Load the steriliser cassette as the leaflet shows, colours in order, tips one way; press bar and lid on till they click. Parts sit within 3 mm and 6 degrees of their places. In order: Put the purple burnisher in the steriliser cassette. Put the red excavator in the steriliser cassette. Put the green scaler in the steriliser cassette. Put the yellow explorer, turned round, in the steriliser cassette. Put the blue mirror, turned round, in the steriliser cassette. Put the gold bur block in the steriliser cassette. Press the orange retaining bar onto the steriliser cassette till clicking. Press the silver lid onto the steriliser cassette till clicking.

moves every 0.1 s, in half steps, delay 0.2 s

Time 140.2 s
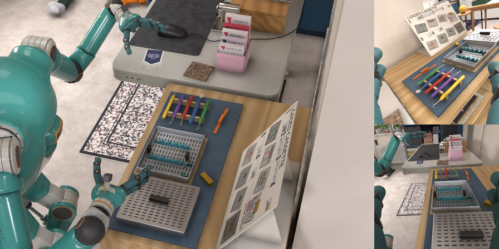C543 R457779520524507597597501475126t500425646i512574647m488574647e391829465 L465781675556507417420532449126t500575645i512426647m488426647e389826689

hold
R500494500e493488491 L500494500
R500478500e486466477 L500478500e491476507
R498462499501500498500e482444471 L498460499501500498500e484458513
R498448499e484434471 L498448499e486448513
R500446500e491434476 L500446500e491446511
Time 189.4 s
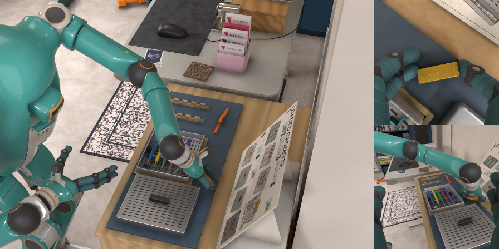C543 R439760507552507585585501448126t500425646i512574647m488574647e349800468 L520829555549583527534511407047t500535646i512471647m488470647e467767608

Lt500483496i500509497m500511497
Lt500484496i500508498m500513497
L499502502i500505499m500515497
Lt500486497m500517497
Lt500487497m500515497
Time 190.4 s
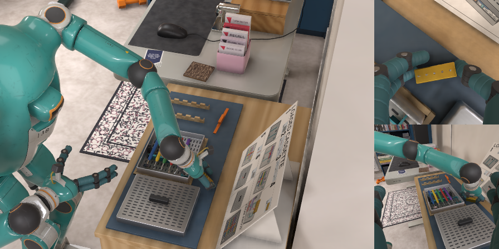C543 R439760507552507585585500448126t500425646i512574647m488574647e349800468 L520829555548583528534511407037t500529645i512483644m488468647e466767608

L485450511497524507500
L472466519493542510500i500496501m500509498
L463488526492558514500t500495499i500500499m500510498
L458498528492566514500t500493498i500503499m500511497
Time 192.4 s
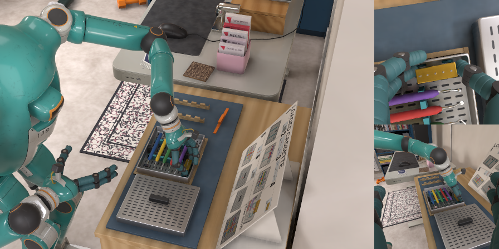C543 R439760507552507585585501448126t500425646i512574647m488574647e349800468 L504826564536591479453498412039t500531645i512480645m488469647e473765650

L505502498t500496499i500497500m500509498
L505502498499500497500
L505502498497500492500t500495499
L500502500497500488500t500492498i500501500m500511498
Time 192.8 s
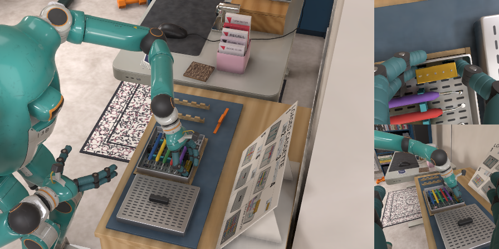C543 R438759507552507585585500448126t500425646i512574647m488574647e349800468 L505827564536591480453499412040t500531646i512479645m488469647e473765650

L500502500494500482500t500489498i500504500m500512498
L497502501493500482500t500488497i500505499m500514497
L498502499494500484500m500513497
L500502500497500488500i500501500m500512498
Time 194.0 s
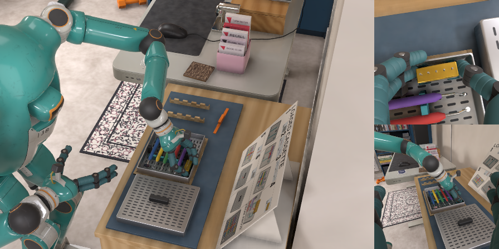C543 R439760507552507585585500448126t500425646i512574647m488574647e349800468 L504827565551583477454503411040t500532645i512480645m488470646e471768653

Lt500497500i500501500m500503500
L500504500t500501500i500499500m500499500
Lt500502500i500497500m500497500
Lt500503500i500495500m500496500
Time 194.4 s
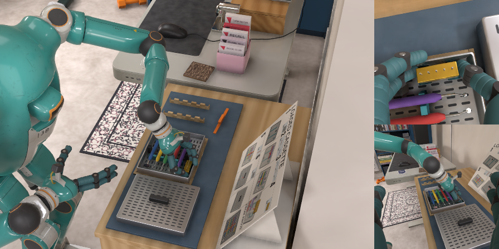C543 R439760507552507585585500448126t500425646i512574647m488574647e349800468 L504827565553583482454510412040t500532646i512481645m488470646e472768649

Li500496500
Lm500496500
Lt500503499i500497500
Lt500503500m500496501
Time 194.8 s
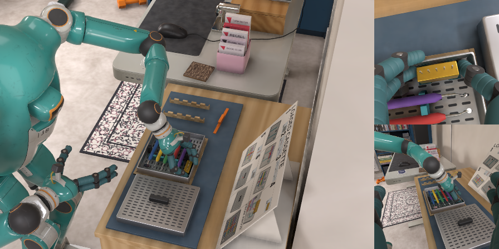C543 R439760507552507585585500448126t500425646i512574647m488574647e349800468 L504827565553583482454510412044t500534646i512477645m488469646e472768649

Lt500503500m500496501
Li500498501m500495501
Lt500504500i500498501
hold
Lm500495500
Lm500494501
L501500498502502501500t500505501
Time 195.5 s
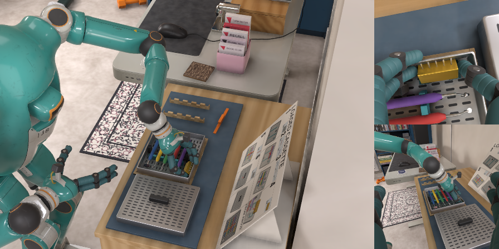C543 R439760507552507585585500448126t500425646i512574647m488574647e349800468 L504827565553583482454510412046t500535645i512475645m488467646e472768649

L503498497505502513500
L506498496509502525500
L507496494511502531500i500500501
L507496494512502533500i500501500
L507498494513502536500t500504500i500501500
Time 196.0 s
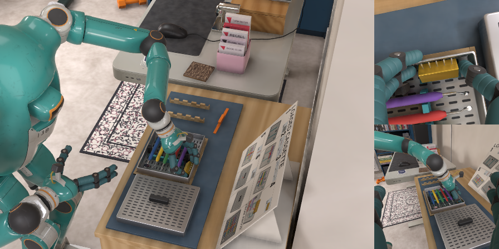C543 R439759507552507585585500448126t500425646i512574647m488574647e349800468 L504827565547587484453509412048t500536645i512475645m488466647e473766648

L507500494512502538500
L505500493511502535500
L505500493509502530500m500499500
L503502493506500522500m500500499
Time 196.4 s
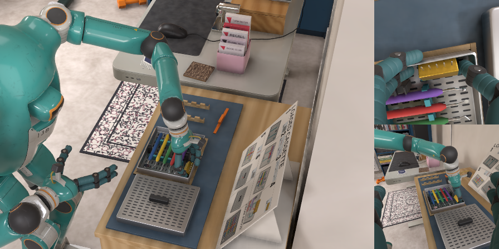C543 R439759507552507585585500448126t500425646i512574647m488574647e349800468 L505827565523597493450505413050t500536645i512475646m488463647e474763640

L502502494503500512500m500501499
hold
Lm500502500
L501500494500500500500
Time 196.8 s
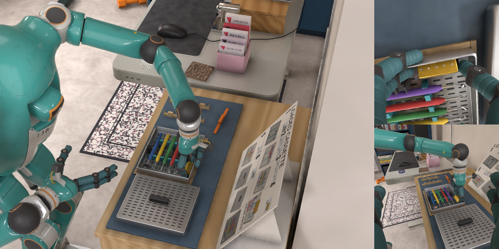C543 R439759507552507585585500448126t500425646i512574647m488574647e349800468 L505828565502600499450500414049t500536645i512475646m488463646e474762634

Lm500502500
Lm500502500
Lt500498501i500498501m500504500
L502500496499500497500t500496500m500505500
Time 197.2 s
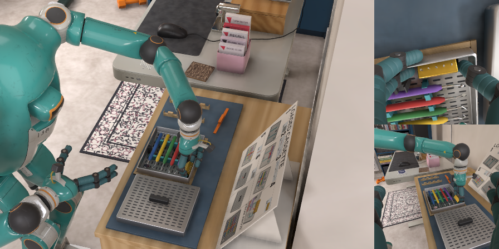C543 R439759507552507585585500448126t500425646i512574647m488574647e349800468 L505828565502600499450500413049t500535645i512475646m488464646e474762633

L502500496500500496500t500496500
L502502496500500496500t500495500m500505500
Lt500497500i500502500m500502500
L501500498t500492498i500507498m500507499
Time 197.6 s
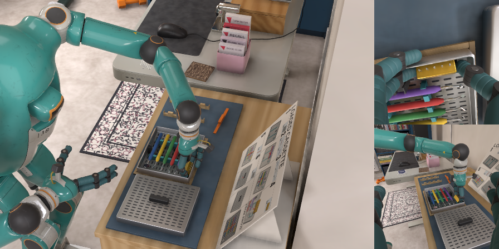C543 R439760507552507585585500448126t500425646i512574647m488574647e349800468 L505828564504600499450501414045t500532645i512474646m488468646e474762633

L501500498t500487497i500511498m500512498
Lt500486496i500510497m500513497
Lt500486497i500508498m500515497
Lt500488497i500504499m500514498
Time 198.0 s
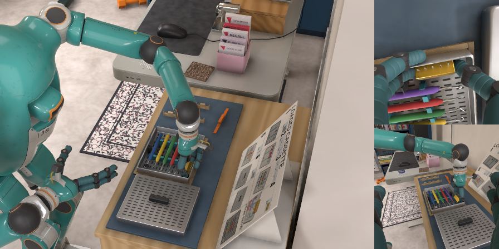C543 R439760507552507585585500448126t500425646i512574647m488574647e349800468 L505828564504600499450501413038t500529645i512481645m488467647e474762633

Lt500490498i500501500m500512498
Lt500493498i500498501m500510498
L502490501t500494499i500497502m500510499
L502480501t500495499i500497501m500509499
L500478500498500495500t500496499m500508499
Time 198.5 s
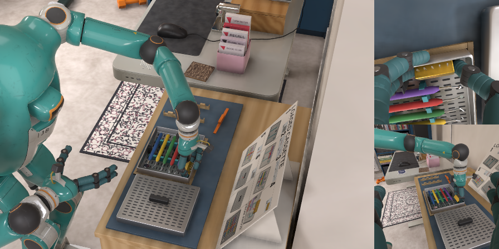C543 R439760507552507585585500448126t500425646i512574647m488574647e349800468 L505828564504600499450501413036t500528645i512483645m488467647e474762633

L497484501496498489500t500497500
L495490502491498481500t500498500i500498500m500506499
L495496502488498473500t500498500m500507499
L492498503485498470500
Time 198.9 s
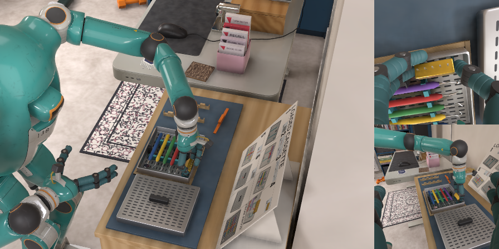C543 R439760507552507585585500448126t500425646i512574647m488574647e349800468 L505824564507600497450501413038t500529645i512481646m488467647e475760636

L492498503485496470500
L492500503485496470500
L493498501487498470500
L494498499488498477500
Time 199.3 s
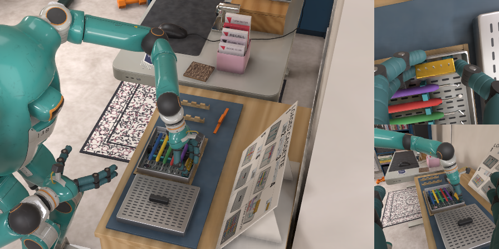C543 R439760507552507585586500448126t500425646i512574647m488574647e349800468 L504823564530595487452503412040t500530646i512479646m488468647e474762645

L497498501491498485500
L497502501497500492500
hold
L501500498500500500500
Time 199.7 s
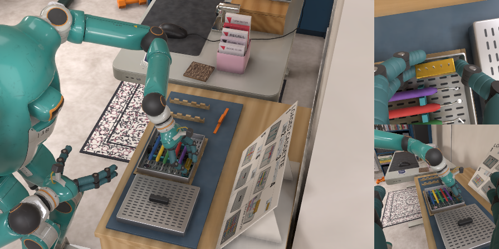C543 R439760507552507585585501448126t500425646i512574647m488574647e349800468 L503822564546587480454503411040t500530646i512479646m488468647e473764650

hold
hold
hold
L497506501499500497500
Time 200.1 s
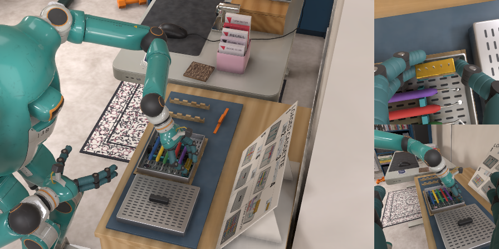C543 R439760507552507585585501448126t500425646i512574647m488574647e349800468 L503822564547586479454504411040t500530646i512479646m488468647e473764650

L496512500498500495500
L495516502
L497514501499500497500
L502508501499500497500
L503502499
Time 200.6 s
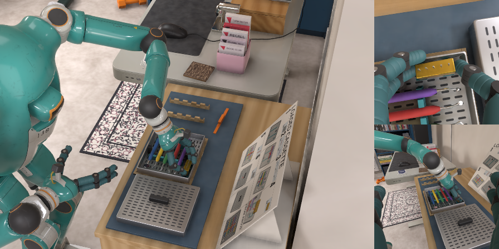C543 R439760507552507585585501448126t500425646i512574647m488574647e349800468 L503825564549585479454504411040t500530646i512479646m488468647e473766651

L504500500
hold
L502502501498500495500
L497502501497500488500
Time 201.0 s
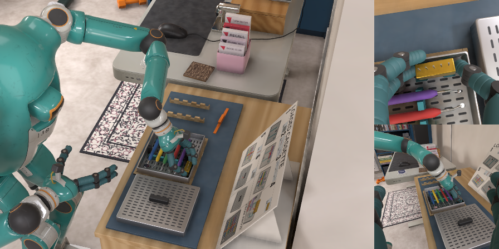C543 R439760507552507585585500448126t500425646i512574647m488574647e349800468 L503826564550584478454504411040t500530646i512479646m488468647e472767651

L495502502494500482500
L495502502493500480500
L495502502496500483500
L496502500497500488500
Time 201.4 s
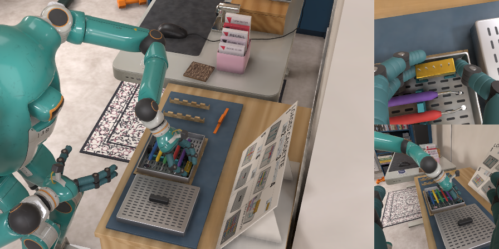C543 R439760507552507585585501448126t500425646i512574647m488574647e349800468 L503826564556579476454505411040t500530646i512479646m488468647e472769652

L499500502
L500500504
L502500505
L502502505
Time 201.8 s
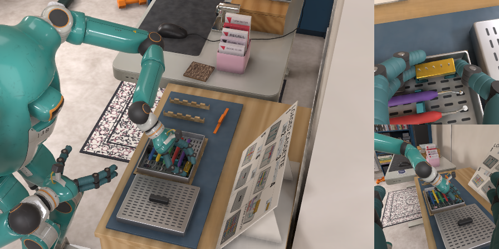C543 R439760507552507585585501448126t500425646i512574647m488574647e349800468 L502826564563573474455507411040t500530646i512479646m488468647e470771653

L499502502505498498500
L498504499510498498500
L499504497512500498500
L499504497510500498500
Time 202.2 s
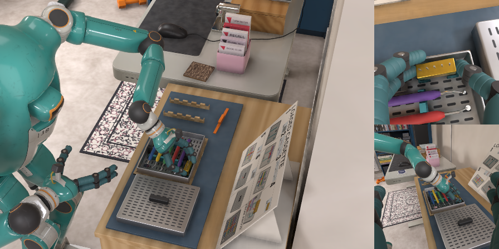C543 R439760507552507585585500448126t500425646i512574647m488574647e349800468 L502826565564573475455509411040t500531646i512479646m488468647e470771653

L498502499507500499500m500505499
L500500500503500499500
Lt500495499
Li500501500m500506499
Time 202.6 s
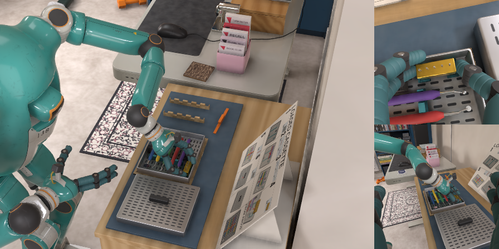C543 R439760507552507585585501448126t500425646i512574647m488574647e349800468 L502827565565574481455516412040t500531646i512479646m488468647e471771649

Lm500504499
L500502500t500499500m500502500
L498502499t500501500i500499500m500499500
Lt500503500i500497500m500498500
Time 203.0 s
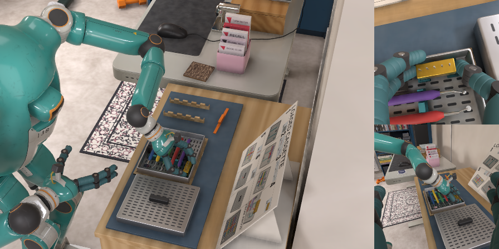C543 R439760507552507585585501448126t500425646i512574647m488574647e349800468 L502827565565574480455516412040t500531646i512479646m488468647e471771649

Lt500504500i500496500m500496500
Lt500505500i500495500m500496500
hold
Lt500505500m500497500
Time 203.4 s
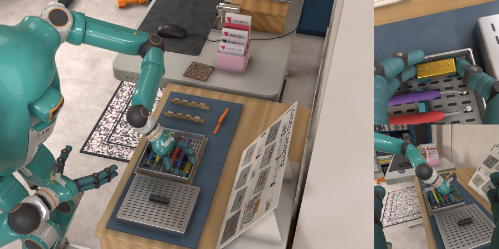C543 R439760507552507585586500448126t500425646i512574647m488574647e349800468 L502827565565574481456516412044t500532646i512477646m488466647e471771649

L496498498t500505500
L481482503t500506500
L468464513503504499500t500497500i500502501m500504500
L480460537513516499500t500499500i500510501m500512500
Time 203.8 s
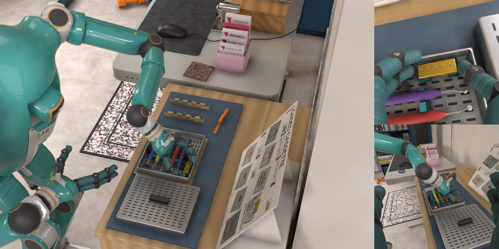C543 R439760507552507585585501448126t500425646i512574647m488574647e349800468 L502826565565574481456516412049t500534646i512474646m488463647e471771650

L505468565527532498500t500499500
L528482588538548499500i500505500m500513499
L543490599544556499500t500502500i500504500m500513500
L551494604546560498500t500492499i500504499m500504499
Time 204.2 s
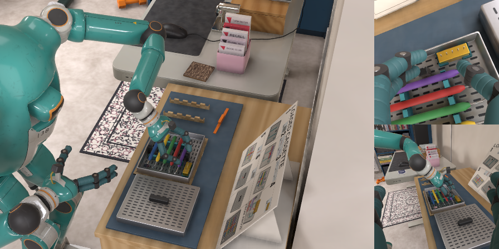C543 R439760507552507585585500448126t500425646i512574647m488574647e349800468 L499820573563575480445525420041t500534646i512480647m488471647e472763657

L552494603545562497500t500496500i500502500m500503500
L553496605545564497500t500488500m500504500
L551496604545564497500t500488500
L551496600542562498500t500488500e470444546
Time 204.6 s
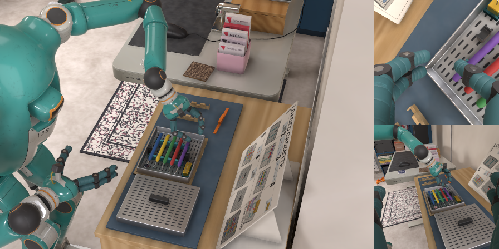C543 R439760507552507585585501448126t500425646i512574647m488574647e349800468 L510818598554582481417547469031t500530645i512484646m488480647e468747677

L548496592538558499500t500496499i500504499m500505499e475452533
L537496572531546498500t500497500i500499500m500501500
L523498549522532499500t500498500i500499500
L513496525511518500500i500498500
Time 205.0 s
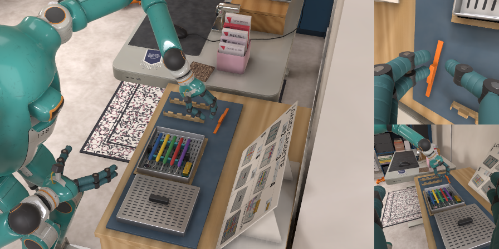C543 R439760507552507585585501448126t500425646i512574647m488574647e349800468 L520817619547587484416549521017t500519645i512485646m488485647e461735687

Lm500499500
hold
hold
L515510504506500516500
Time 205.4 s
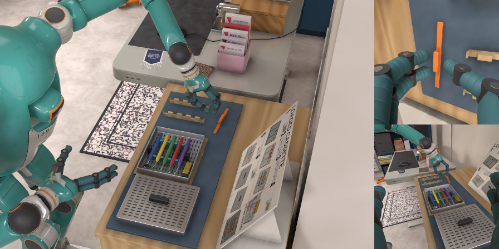C543 R439759507552507585585500448126t500425646i512574647m488574647e349800467 L522817624545588485419547534016t500517645i512484646m488485647e459733689

L531520509512500533500
L539524510514500543500
L541526511514500548500
L534526508513500540500
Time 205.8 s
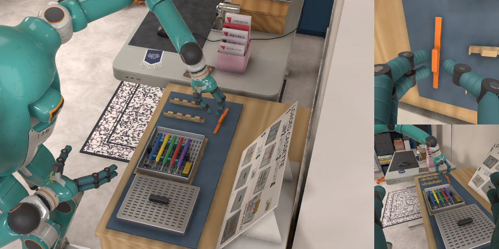C543 R439760507552507585585500448126t500425646i512574647m488574647e349800467 L526820626530595490412532536016t500517645i512484646m488484647e463734685

L520530504509500525500
L509532504503500512500
L504532502
L500526500t500495500i500504500m500505500
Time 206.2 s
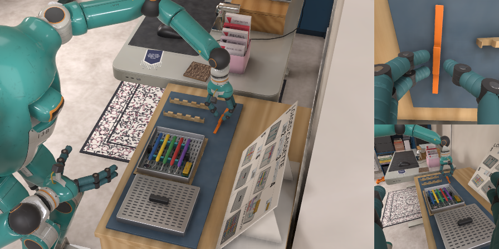C543 R439760507552507585585501448126t500425646i512574647m488574647e349800467 L532826627505600498407506538016t500517645i512484646m488484647e471740670

L500512500
Lt500495500i500504500m500505500
Lt500495500i500504500m500506500
Lt500499500i500504500m500501500
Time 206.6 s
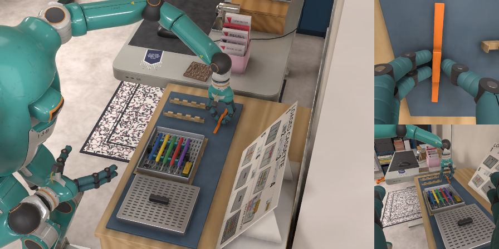C543 R439760507552507585585500448126t500425646i512574647m488574647e349800467 L532830627504600498407505538011t500514646i512486646m488487647e472743668

Lt500500499i500505500
Lt500491496i500505498m500508497
Lt500481491i500512494m500516493
Lt500473485i500518490m500522489
hold
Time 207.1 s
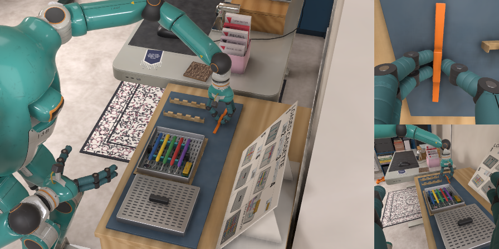C543 R439760507552507585585501448126t500425646i512574647m488574647e349800468 L532830627505600498407505538007t500513645i512489647m488489647e472743668

Lt500475486i500518491
hold
hold
R514518513495504511500t500507500i500493500m500493500 L500474500
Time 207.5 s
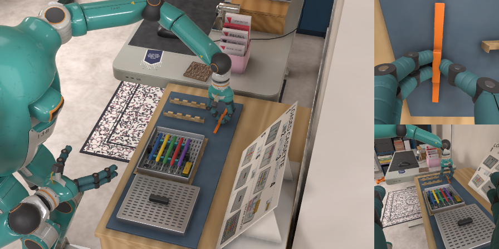C543 R439760507552507585585501448126t500425646i512574647m488574647e349800468 L532830627505600498407505538004t500511645i512490646m488490647e472743668

R532538527492510523500t500512500i500488500m500488500 L498448499500496500500
R548560540487518536500i500489500m500489500 L483442484500482500500
R559576549484526548500t500509499i500490499m500490499 L464454467501464503500
R567586552482532553500t500507500i500489500m500489500e538446462 L446472449501444503500
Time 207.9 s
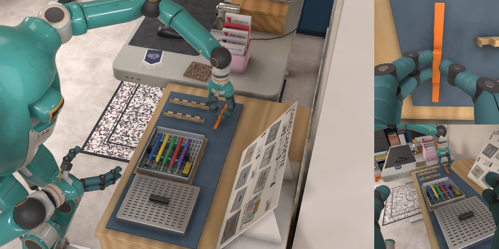C543 R442764510554513583583506445119t500431646i512567647m488567647e349798466 L532825627505600498407505536004t500511645i512490646m488490647e472740669

R568590551480538557500t500506500i500489500m500489500e565450469 L434490435501428503500
R563592546477546558500t500506500i500488500m500488500e590460482 L428500430501422503500
R557590540476552555500t500507500i500489500m500489500e610480501 L426502429501422503500
R551578533478556551500t500507500i500489500m500489500e622498524 L427500432501422503500
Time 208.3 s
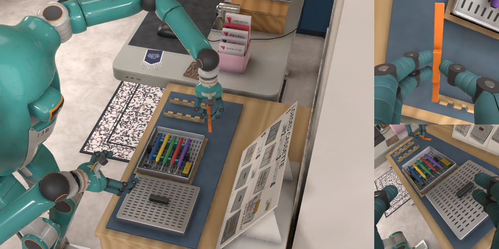C543 R458785522559549564558528424093t500442646i512553647m488553647e358788459 L519818615505600501400505491004t500511645i512490646m488490647e471734669

R545568526478560547500t500508500i500488500m500488500 L427498432499422502500
R537556520475562544500t500508500i500488500m500488500 L427498432500420500500
R528546516475560537500t500509500i500488500m500488500 L427500432501420503500
R519532512480548526500t500509500i500488500m500488500 L429500433501422503500e512494446
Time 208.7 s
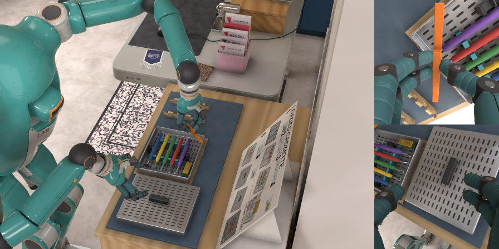C543 R467801527556576534517529406075t500449646i512541647m488541647e383787463 L505818602504600503417504444004t500511645i512490646m488490647e473732663

R509520508484534517500t500509500i500488500m500488500 L433502437502428501500
R503508503492518509500t500511500i500489500m500489500 L452508454500448500500
Rt500512500i500494500m500494500 L473516476500472500500
Rt500512500i500496500m500496500 L491512492500488500500
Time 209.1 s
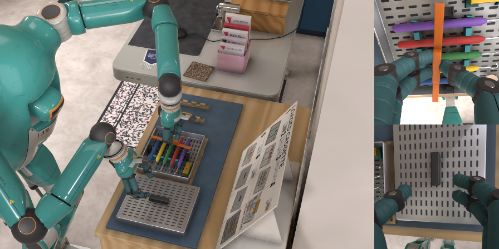C543 R471809529544590502476513404048t500461646i512526647m488526647e402787475 L489819586501600505465505407004t500511645i512490646m488490647e476732652

Rt500513500
Rt500506498i500494498m500494498
Rt500503500i500499500m500499500 L500500500
Rt500504499i500497499m500497499 L501502498
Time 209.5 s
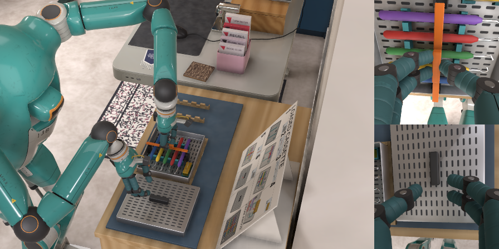C543 R471809529543590501475513404028t500475646i512521647m488521647e403787476 L487821584501600505473505404004t500511645i512490646m488490647e476733649

Rt500502501i500502501m500502501 L503510497503500499500t500476487i500519491
Rt500504499i500498499m500498499 L508516497507502499500
Rt500501500i500502500m500502500 L506518496
L503518499
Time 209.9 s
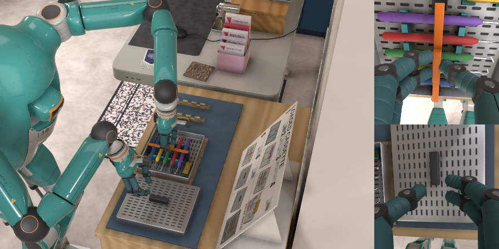C543 R471809529543590501475513404023t500478645i512518646m488518646e403787476 L487821584501600505473506404004t500511645i512490646m488490647e476734648

Rt500499501i500502501m500502501 L500518500
L500518500
L500524500
L500526500
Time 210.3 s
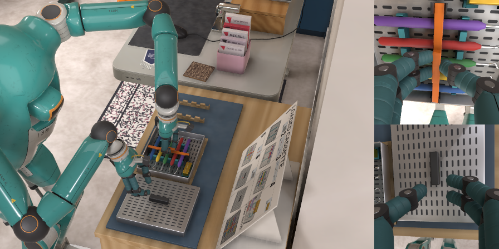C543 R471808529544590501475513404024t500479645i512520646m488520646e403787476 L488825583502600508472508404004t500510645i512490646m488490647e477735646

L500526500
L499526502
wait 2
R522512501493500510500 L501514503t500488495i500510497m500511496
R539526501489500521500 L501502503t500501500i500501500m500501500
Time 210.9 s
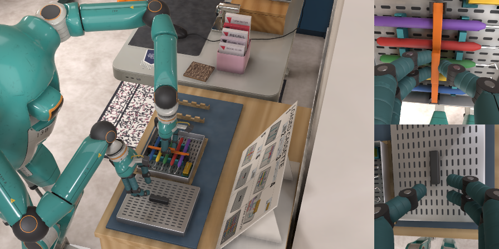C543 R471809529543590501475513404025t500479646i512520647m488520647e403787476 L488825583502600507472508404003t500509644i512489646m488489646e477736646

R547534503485502526500 L502502501t500501500i500499500m500499500
R542536503485502524500 L500498500t500502499i500497500m500497500
R527532503490500518500 L499478502t500502500i500497500m500497500
R513530501 L505456509499500497500t500499500i500500499m500500499
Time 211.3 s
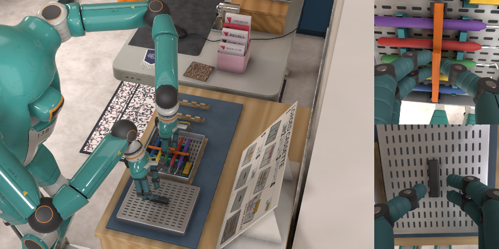C543 R479815529529595493473501404025t500479646i512520647m488520647e411785482 L488825583502600508472508404007t500512644i512487646m488488647e477736646

R504528500497500501500 L518450538497500488500t500508500i500492500m500491500
R500526500t500505500i500495500m500495500 L531460574495500481500t500518501i500484500m500483500
R499514502500500500500t500506500 L543472599495500476500t500520501i500482501m500481500e471462599
R500506500t500506500i500494500m500494500 L549478610494500473500
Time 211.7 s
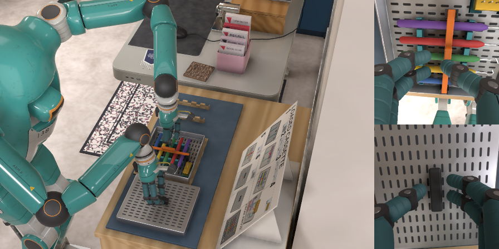C543 R481821529524597489474496404024t500479646i512520647m488520647e415784486 L491816589508599506472508404015t500516644i512483646m488483646e476731651

Rt500506500i500494500m500494500 L550480613493502471500t500507500
Rt500506500i500494500m500494500 L549484614493502471500t500503500i500497500
Rt500502499i500499499m500499499 L549484610492500473500
Rt500511495i500492496m500492496 L546484602493500475500
